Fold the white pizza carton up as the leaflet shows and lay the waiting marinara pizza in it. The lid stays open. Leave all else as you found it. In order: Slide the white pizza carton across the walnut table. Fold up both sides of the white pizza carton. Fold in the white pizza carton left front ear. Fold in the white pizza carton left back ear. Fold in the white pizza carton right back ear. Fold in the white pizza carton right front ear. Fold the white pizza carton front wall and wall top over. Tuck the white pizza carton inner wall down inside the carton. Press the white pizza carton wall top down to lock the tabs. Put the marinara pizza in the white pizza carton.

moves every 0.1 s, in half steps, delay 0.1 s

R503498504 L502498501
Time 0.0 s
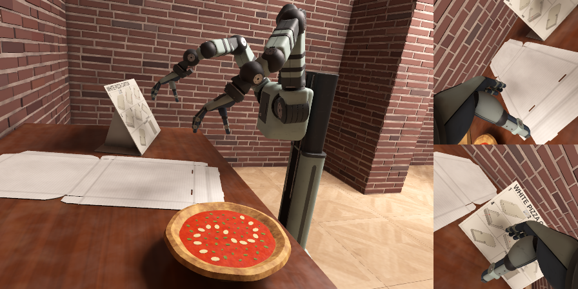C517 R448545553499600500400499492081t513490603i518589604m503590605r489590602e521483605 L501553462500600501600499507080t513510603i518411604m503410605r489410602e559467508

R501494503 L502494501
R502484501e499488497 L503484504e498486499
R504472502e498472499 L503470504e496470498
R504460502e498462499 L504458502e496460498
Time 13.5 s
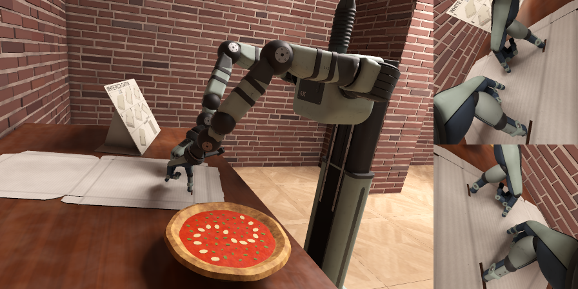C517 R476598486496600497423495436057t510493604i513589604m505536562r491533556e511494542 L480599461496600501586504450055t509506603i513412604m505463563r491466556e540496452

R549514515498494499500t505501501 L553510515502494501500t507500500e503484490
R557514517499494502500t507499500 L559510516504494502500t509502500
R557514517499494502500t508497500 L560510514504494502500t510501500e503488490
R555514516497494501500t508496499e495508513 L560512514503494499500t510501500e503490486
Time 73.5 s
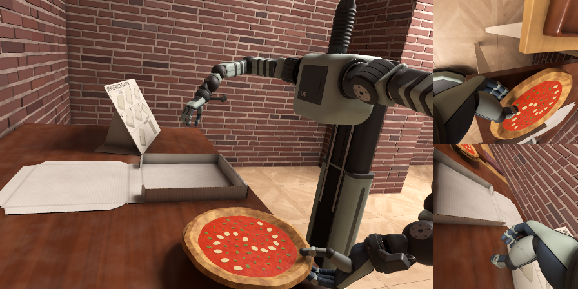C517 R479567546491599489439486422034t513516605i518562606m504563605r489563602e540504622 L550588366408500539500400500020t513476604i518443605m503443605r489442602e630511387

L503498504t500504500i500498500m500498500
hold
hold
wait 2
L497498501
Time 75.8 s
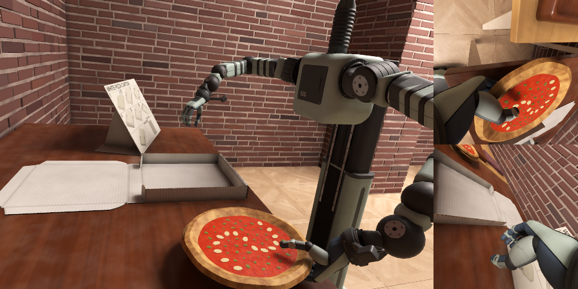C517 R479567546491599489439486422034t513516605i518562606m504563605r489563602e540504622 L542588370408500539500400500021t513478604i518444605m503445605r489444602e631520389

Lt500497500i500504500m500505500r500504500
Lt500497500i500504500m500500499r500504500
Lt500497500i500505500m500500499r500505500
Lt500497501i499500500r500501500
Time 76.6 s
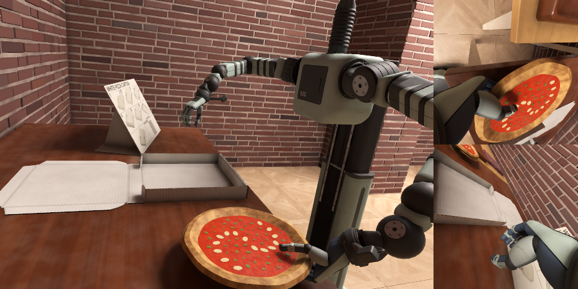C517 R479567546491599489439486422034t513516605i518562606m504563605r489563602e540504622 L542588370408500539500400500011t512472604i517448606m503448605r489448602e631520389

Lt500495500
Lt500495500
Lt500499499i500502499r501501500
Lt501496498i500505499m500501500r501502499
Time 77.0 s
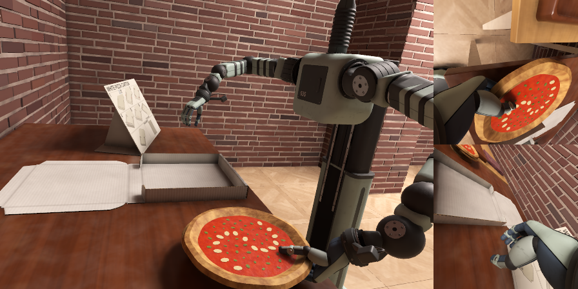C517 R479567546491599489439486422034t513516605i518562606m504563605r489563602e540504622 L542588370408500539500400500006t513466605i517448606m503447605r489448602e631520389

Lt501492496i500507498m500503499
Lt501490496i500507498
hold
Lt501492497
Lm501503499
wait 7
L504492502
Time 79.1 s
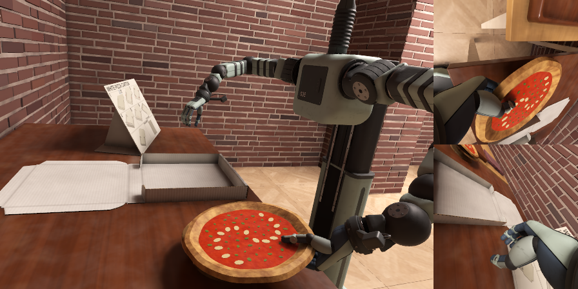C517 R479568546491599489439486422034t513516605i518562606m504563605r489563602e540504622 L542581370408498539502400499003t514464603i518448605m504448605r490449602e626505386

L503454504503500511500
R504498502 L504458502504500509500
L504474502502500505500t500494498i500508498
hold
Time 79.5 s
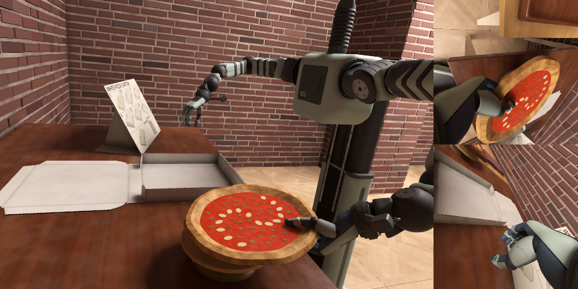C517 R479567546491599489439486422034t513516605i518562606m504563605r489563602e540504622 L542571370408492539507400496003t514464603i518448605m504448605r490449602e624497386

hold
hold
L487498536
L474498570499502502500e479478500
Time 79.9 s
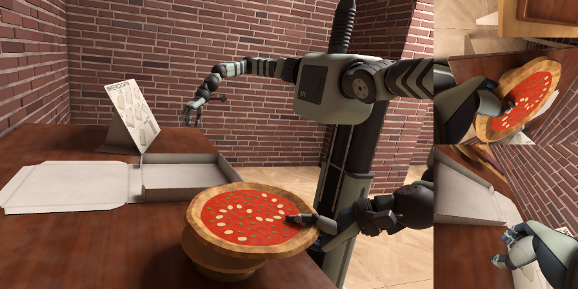C517 R479567546491599489439486422034t513516605i518562606m504563605r489563602e540504622 L542570370408492539508400497004t514465603i518448606m504448605r490449602e624497386

L471496582e477476501
L471498582500502500500e484486500
L472498581500504500500e488492501
L473498579500504500500e487496500
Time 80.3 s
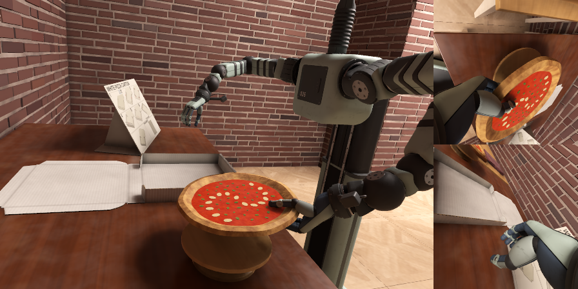C517 R479567546492599489439486422034t513516605i518562606m504563605r489563602e540504622 L535571386409492540507400497004t514465603i518448606m504448605r490449602e620492386

L472500578e489502499
L472498578498502499500e492508498
L473498579
L472498581500502500500
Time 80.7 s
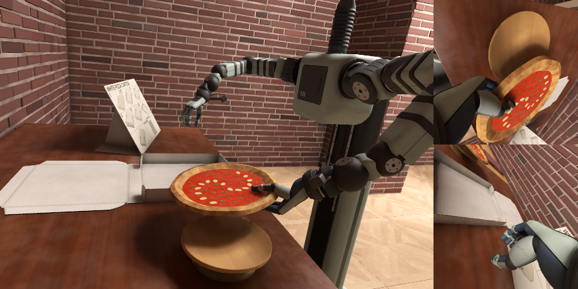C517 R479567546491599489439486422034t513516605i518562606m504563605r489563602e540504622 L528571403409494542506400498004t514465603i518448606m504448605r490449602e617492386

L471498580500504500500
L472498578
L472498578500502500500
L472498578500502500500t499494498i499508497
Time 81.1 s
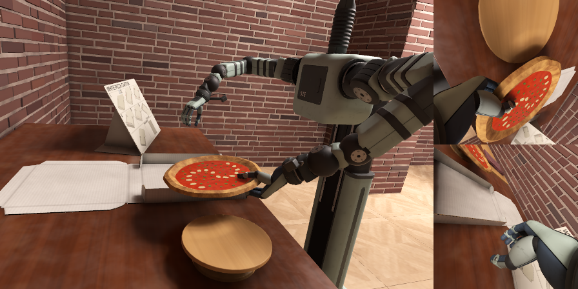C517 R479567546491599489439486422034t513516605i518562606m504563605r489563602e540504622 L521571420410495544505400498004t514465603i518448606m504448605r490449602e610495386

L471498580500502500500
L472498581500502500500
L473498579500502500500
L473498579500502500500
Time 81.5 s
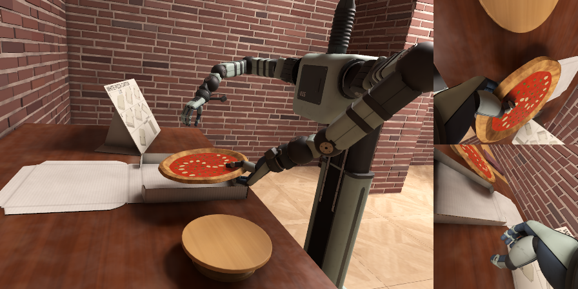C517 R479567546491599489439486422034t513516605i518562606m504563605r489563602e540504622 L514572438411496545504400499004t513465604i517448605m504448605r490449602e593495388

L472498578500502500500
L472498578500504500500
L472500576
L474504570498502499500
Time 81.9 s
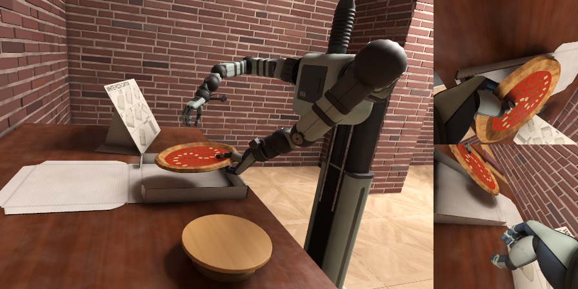C517 R479567546491599489439486422034t513516605i518562606m504563605r489563602e540504622 L508572455412497547502400499004t513465604i517448605m504448605r490449602e576495395

L481516556497502494500
L486528538496500491500
L494534519494500490500
L499536506494500490500
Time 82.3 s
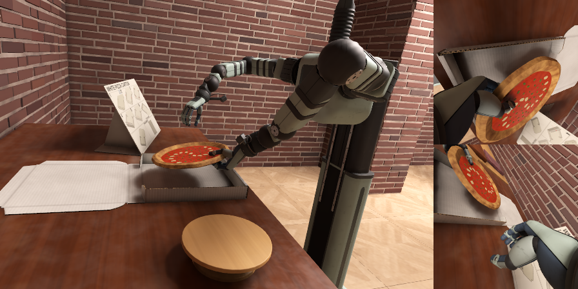C517 R479567546491599489439486422034t513516605i518562606m504563605r489563602e540504622 L503576468412503548497400501004t513465604i517448605m504448605r490449602e563496405

L500538500494500490500
L501536498494500490500
L501524498
L503516499
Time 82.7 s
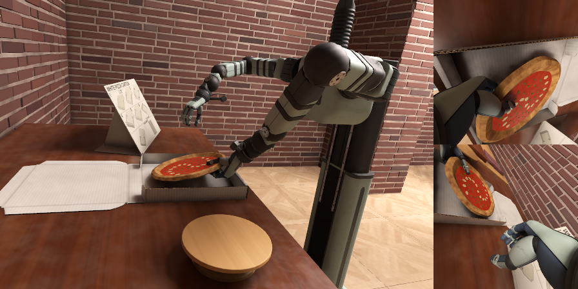C517 R479567546491599489439486422034t513516605i518562606m504563605r489563602e540504622 L502585469413513547489401506004t513465604i517448605m504448605r490449602e558498410

L503512499
L503510499
L503506499500500500500
hold
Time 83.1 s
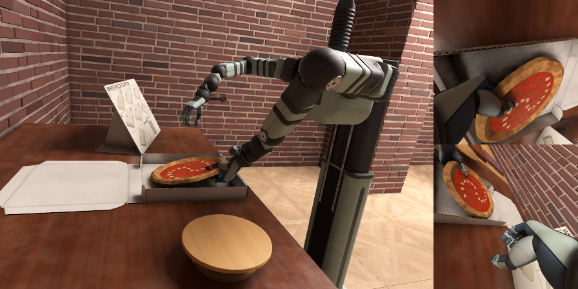C517 R479567546491599489439486422034t513516605i518562606m504563605r489563602e540504622 L502588469413513547488401506003t513465604i517449605m504449605r490449602e557501410

hold
hold
hold
L504498497
hold
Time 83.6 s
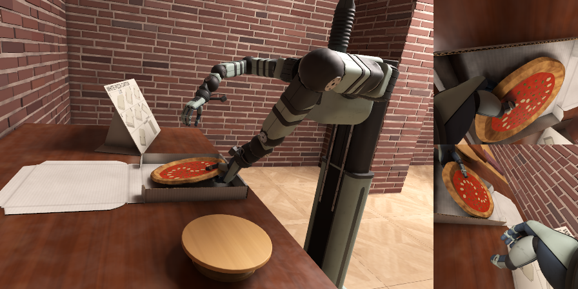C517 R479567546491599489439486422034t513516605i518562606m504563605r489563602e540504622 L502589469413514547488401507003t513465604i517449605m504449605r490449602e557501411

hold
hold
L500494500497500494500t500497499i500504499m500502499
L497490501494500490500t499500500i500501500m500501500
L497488501494500490500t500501500i500499500m500499500r500499500
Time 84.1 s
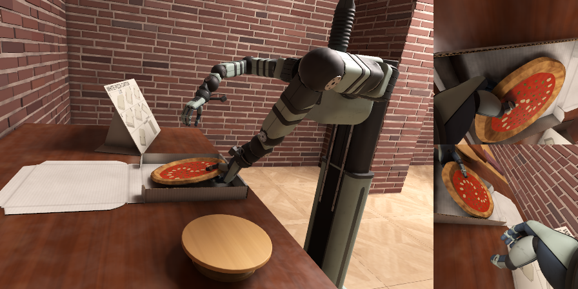C517 R479567546491599489439486422034t513516605i518562606m504563605r489563602e540504622 L502589469413516547486401508004t513465604i517449605m504449605r490449602e556499411

L499488502493500487500
L498486504493500487500t500501500i500499500m500498500r500498500
L497486501492500489500t500502500r500498500
L497488501492500489500t500506500i500496500m500495500r500495500
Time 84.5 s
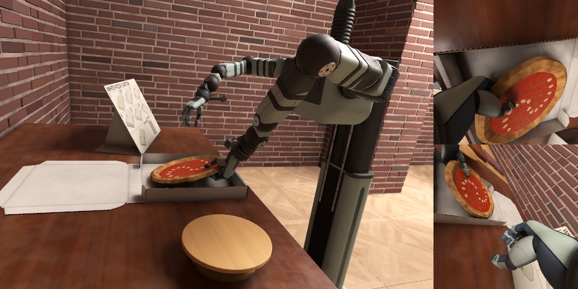C517 R479567546491599489439486422034t513516605i518562606m504563605r489563602e540504622 L501587470415526546477403512007t513466604i518446606m504447605r490448602e554493415

L497488501493500487500t500512500i500492499m500491499r500492500
L506488497490500481500t500515501i500488499m500488500r500490500
L516490491485498474500t500513500i500488498m500487499r500491500
L519490490484498471500t500508500i500491499m500493500r500493500
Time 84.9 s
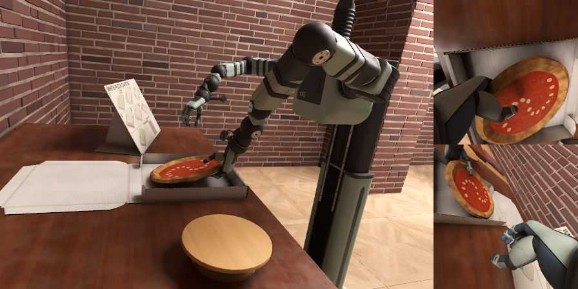C517 R479567546491599489439486422034t513516605i518562606m504563605r489563602e540504622 L500585470418536545469407517022t513474604i518439605m504439605r490441602e553486420

L519492490485500469500m499500500r500497500
L517496489482500470500m500504500
L515502490483500473500i500501500m500505500
L509512496489500478500i500504501m500504500
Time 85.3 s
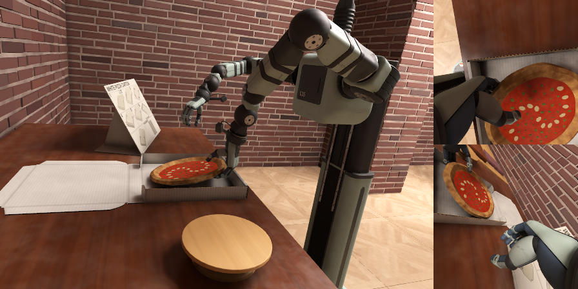C517 R479567546491599489439486422034t513516605i518562606m504563605r489563602e540504622 L505584467430561538447421529042t513485604i518428604m503432605r490432602e551479428

L505522498492498485500i500506501m500504500r500501500
L503526499493500487500i500506501m500504500r500501500
L503524499494500490500i500505500r500501500
L503520499494500490500i500504500r500502500
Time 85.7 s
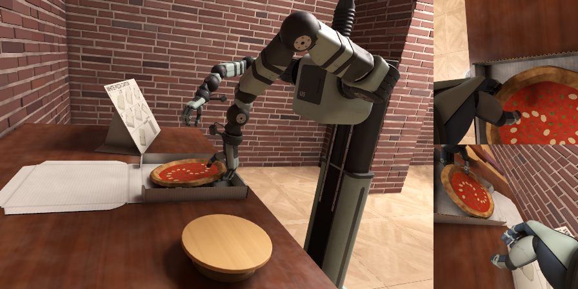C517 R479567546491599489439486422034t513516605i518562606m504563605r489563602e540504622 L506589467440573533436431535038t513485604i518432605m503436605r490433602e547481434

L504516497494500490500i500504500m500499500r500503500
L506514497495500488500
L507512495494500490500
L510508494493500492500
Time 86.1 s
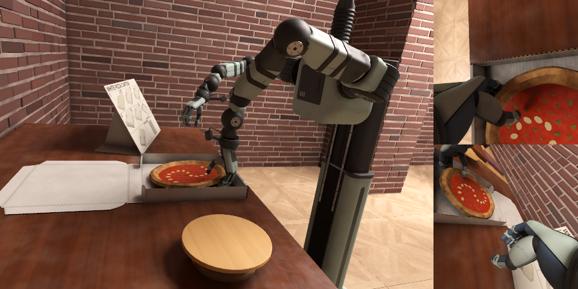C517 R479567546491599489439486422034t513516605i518562606m504563605r489563602e540504622 L507594466446579530431438537036t513485604i518436605m503437605r490436602e545484438

L513502493495500493500
L515500492497500494500i500501500
L515500492498500495500
L515500492498500495500
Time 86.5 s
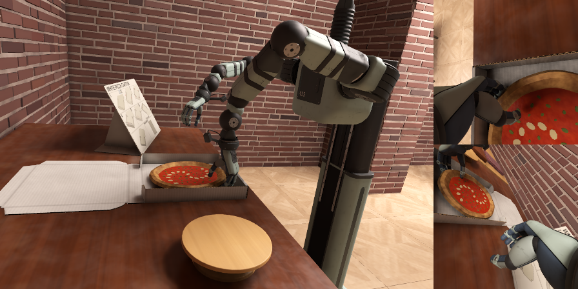C517 R479567546491599489439486422034t513516605i518562606m504563605r489563602e540504622 L509595465451583526427444540036t513485604i518436605m503436605r490436602e544485440

L514498491497500496500i499500500
L509498496i499500500
Li500499500
Li501500500
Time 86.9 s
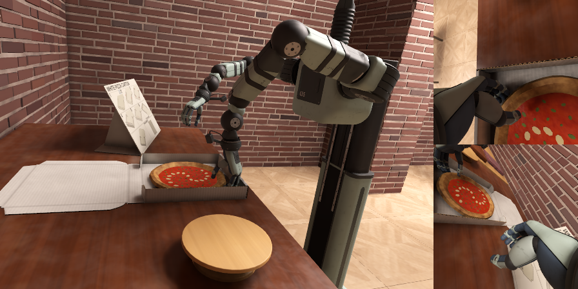C517 R479567546491599489439486422034t513516605i518562606m504563605r489563602e540504622 L511595464453585525426447540036t513485604i517436605m503436605r490436602e544484440

hold
L504496497t500502500i500498500m500498500r500498500
L504474497501500503500t500504500i500496500m500496500r500496500
L505448498503500504500
L509434496503500506500i500498500
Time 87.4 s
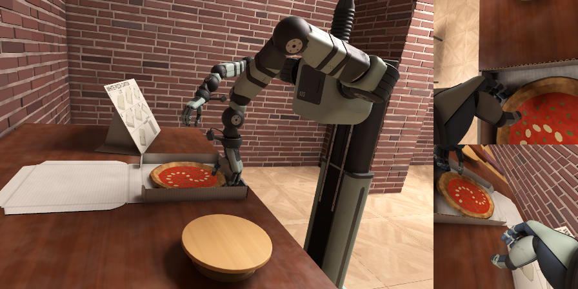C517 R479568546492599489439486422034t513516605i518562606m504563605r489563602e540504622 L511591464452584526426446540041t512487604i518433605m503433605r490434602e545483439

L514428491504500509500
L523420487507500513500
L532416483509500514500
L538414480509500516500
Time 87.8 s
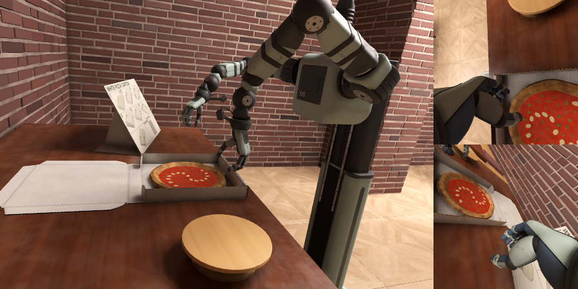C517 R479567546492599489439486422034t513516605i518562606m504563605r489563602e540504622 L514577462447580529430440538043t512488604i518432605m503432605r490432602e553470433

L537418482509500516500
L525450488
hold
L498500499500500500500
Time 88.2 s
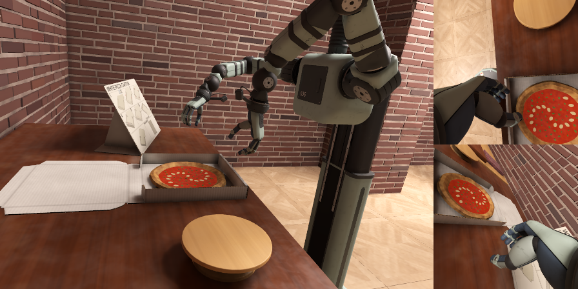C517 R479567546491599489439486422034t513516605i518562606m504563605r489563602e540504622 L521561459439572533437431535043t512489604i518432605m503432605r490432602e567459423

hold
hold
hold
hold
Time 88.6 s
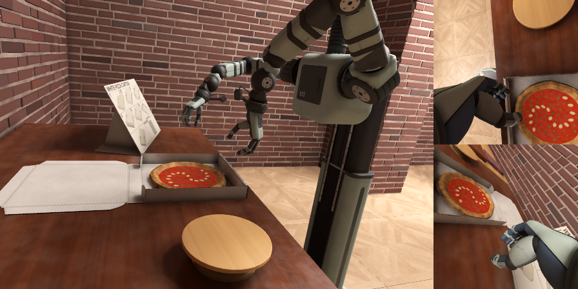C517 R479568546492599489439486422034t513516605i518562606m504563605r489563602e540504622 L520561459439572533437431535043t512489604i518432605m503432605r490432602e567459423

hold
hold
hold
hold
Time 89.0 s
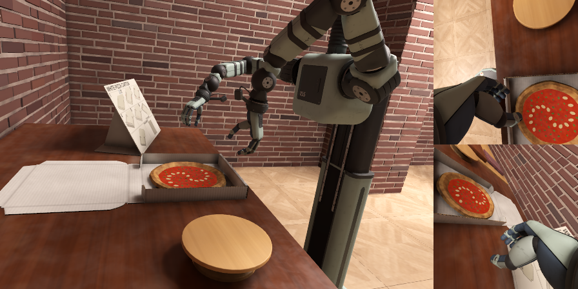C517 R479567546491599489439486422034t513516605i518562606m504563605r489563602e540504622 L520561459439572533437431535043t512489604i518432605m503432605r490432602e567459423

hold
hold
hold
hold
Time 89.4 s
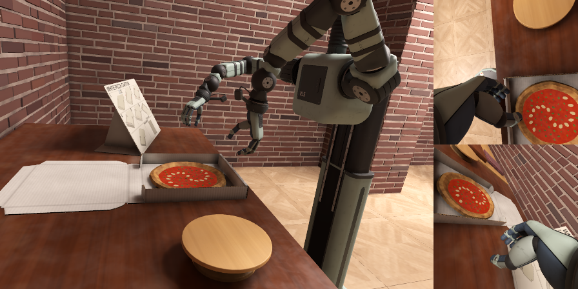C517 R479567546491599489439486422034t513516605i518562606m504563605r489563602e540504622 L520561459439572533437431535043t512489604i518432605m503432605r490432602e567459423

hold
hold
hold
hold
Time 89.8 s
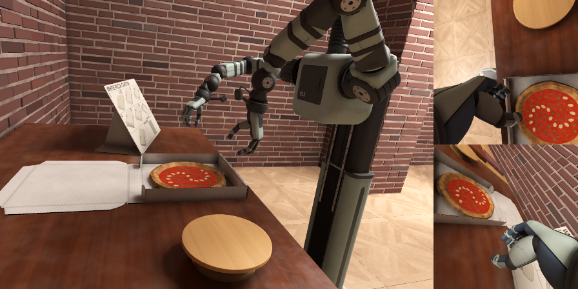C517 R479567546491599489439486422034t513516605i518562606m504563605r489563602e540504622 L520561459439572533437431535043t512489604i518432605m503432605r490432602e567459423

done
